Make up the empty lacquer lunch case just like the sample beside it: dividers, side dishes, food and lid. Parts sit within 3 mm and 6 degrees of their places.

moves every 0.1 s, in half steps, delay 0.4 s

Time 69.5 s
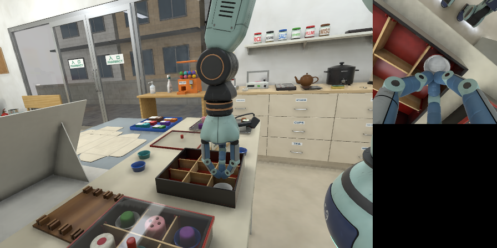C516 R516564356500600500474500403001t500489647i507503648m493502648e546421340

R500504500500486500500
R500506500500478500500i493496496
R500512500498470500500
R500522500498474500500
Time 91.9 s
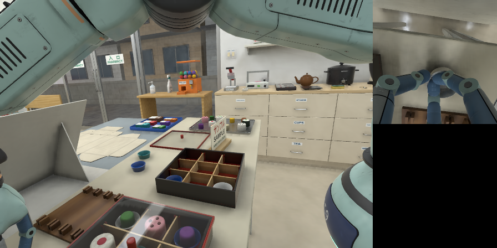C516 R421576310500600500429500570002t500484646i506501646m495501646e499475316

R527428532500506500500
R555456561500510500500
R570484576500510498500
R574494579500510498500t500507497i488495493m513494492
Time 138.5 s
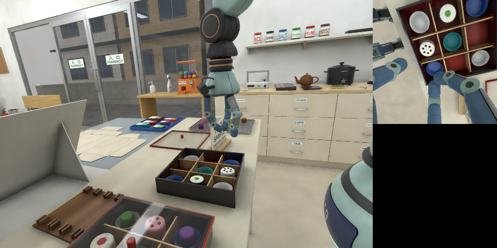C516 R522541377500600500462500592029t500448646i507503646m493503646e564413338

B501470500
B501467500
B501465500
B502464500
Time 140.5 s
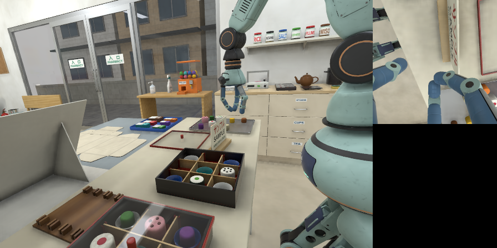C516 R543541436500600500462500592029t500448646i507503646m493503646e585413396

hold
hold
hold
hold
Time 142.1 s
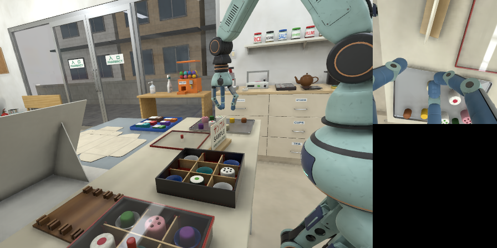C516 R537544463500600500425500567029t500448646i507503646m493503646e577421413

R480508569502466502500
R480508571502464502500
R482508571502466500500
R480508571500464500500
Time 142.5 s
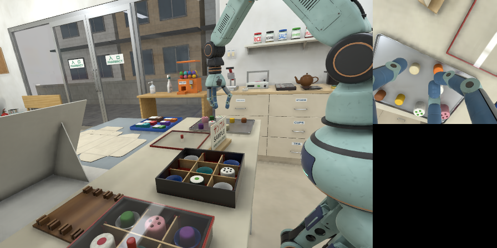C516 R532546478501600499410501544029t500448646i507503646m493503646e572428422

R480508569500464500500
R480510569502466502500
R480508569502466502500
R480508569502464500500
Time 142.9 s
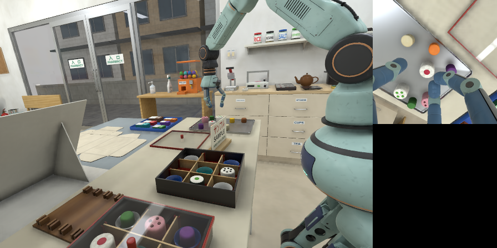C516 R528547494500600500402501519029t500448646i507503646m493503646e569436432

R480510571502464500500
R482512569500466502500
R482522565500466502500
R483534557502466500500
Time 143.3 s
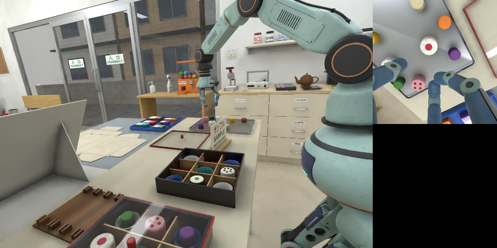C516 R523549509500600500400500492029t500448646i507503646m493503646e566448441

R489544537502474500500
R494544518502484502500
R497528508502492502500
hold
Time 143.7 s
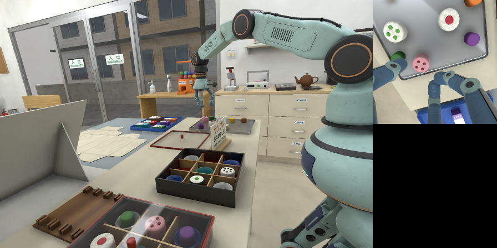C516 R520553523500600499406500466029t500448646i507503646m493503646e563465451

hold
hold
R500518498
R498536498
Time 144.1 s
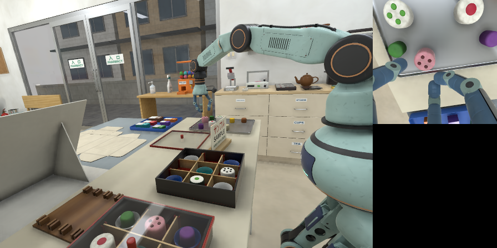C516 R518560527500600500411500455029t500448646i507503646m493503646e562476455

R498542498
R498536498
R500530498
R500522500
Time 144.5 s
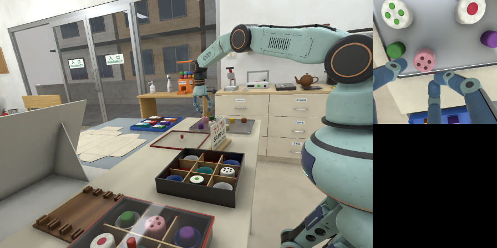C516 R518563527500600500410500455029t500448646i507503646m493503646e562476455

R500512500
hold
hold
Rt500505500i497499500m504499500
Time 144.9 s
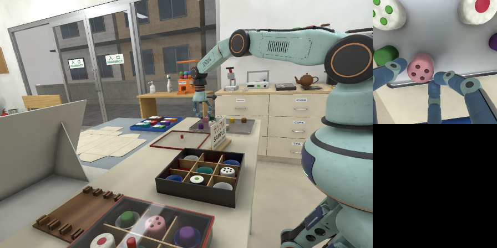C516 R518570527500600500410500456029t500448646i507503646m493503646e561480456

hold
Rt500505500i497499500
Rt500501500i497499498m503499498
Rt500504500i493497496m507496496
Rt500508499i489495493m511494493
Rt500509499i488494493m512494493
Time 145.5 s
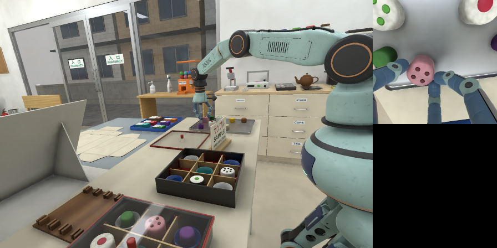C516 R518571527500600500410500456026t500451647i507503647m493503647e561481456

R500498500t500510499i488494493m513494493
R500482500i488494493
R500462500
R500434500
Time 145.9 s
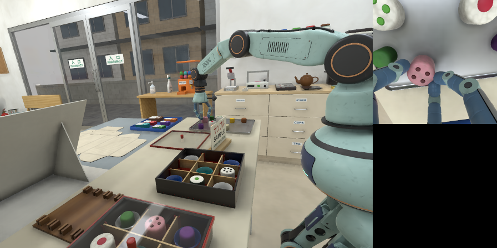C516 R518571527500600500410500456024t500452647i506502646m494503647e561481456

R500412500m512493492
R499400494
R498400482
R496420448
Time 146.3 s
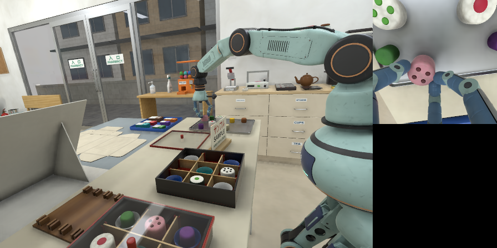C516 R518567527500600500410500456023t500453647i506502647m495503647e561478456

R495450413498502498500
R493478397
R491492391500502500500
R491498391
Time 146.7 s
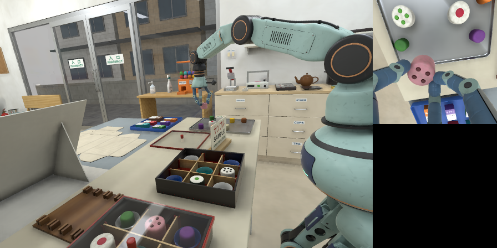C516 R518547525500600501410500456023t500453647i506502647m495503647e563467452

R492498389
R494500389498502498500
R494500389
R493500391498502500500
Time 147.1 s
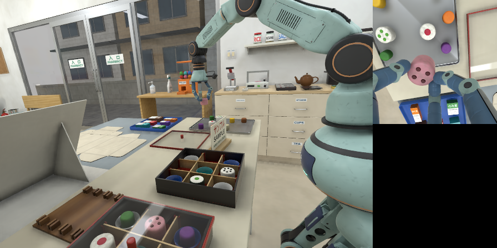C516 R516540504500600501410500457023t500453647i506502647m495502647e564446438

R491500391
R491498393
R493498393
R494500389498502500500
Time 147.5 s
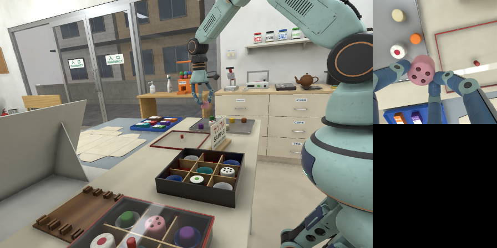C516 R515540479500600501409501458023t500453647i506502647m495502647e565433424

R492500389
R491498393
R493498391498502500500
R493500391
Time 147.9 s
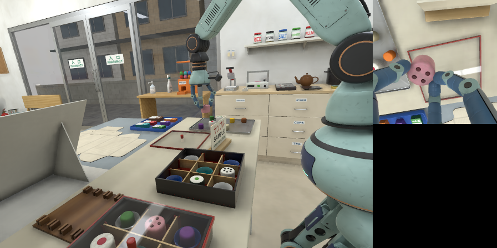C516 R513540456500600501409500458023t500453647i506502647m495502647e567425411

R491500391
R490500389498502500500
R491500391
R493506393
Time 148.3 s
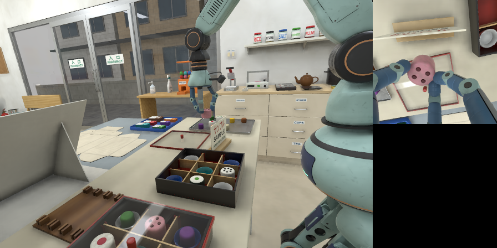C516 R511540431500600501408500460023t500453647i506502647m495502647e570420400

R493520399498502500500
R494554431
R497586468
R497584490
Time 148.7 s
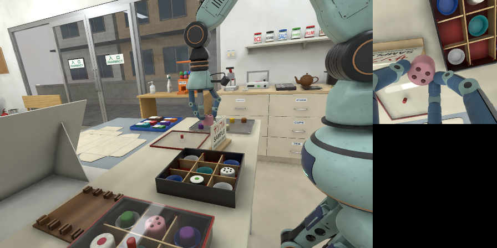C516 R510540407500600501408500461023t500453647i506502647m495502647e572418392

R498564498500500500500
R502532500
R502510500
R500500502
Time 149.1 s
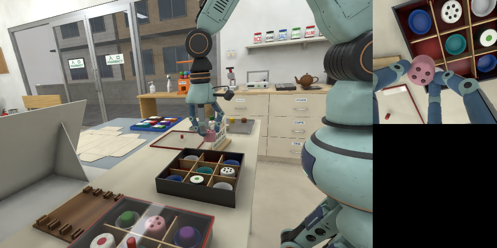C516 R509551391500600500408500462023t500453647i506502647m495502647e564421388

hold
hold
hold
R500516498
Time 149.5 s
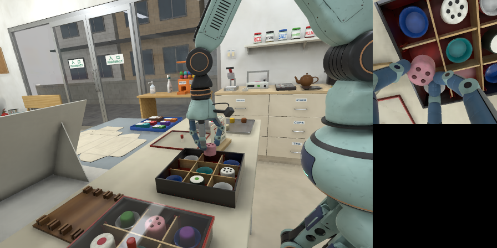C516 R509560391500600500408500462023t500453647i506502647m495502647e558425388

R500534498
R498540498
R498538498
R500530498
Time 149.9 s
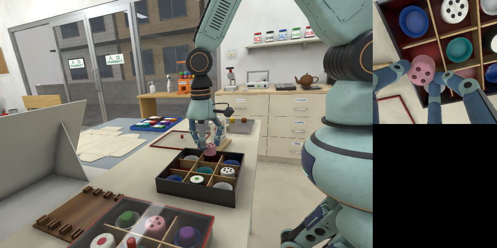C516 R509560391500600500408500462023t500453647i506502647m495502647e558425388

R500520500
hold
hold
R500500500
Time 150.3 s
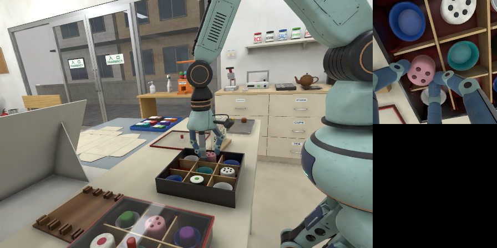C516 R508569391500600500408500462023t500453647i506502647m495502647e552430389

hold
Rt500493500i500501499m499502500
Rt500490500
Rt500490500i499501499m499501500
Rt500495500m501501499
Rt500500499
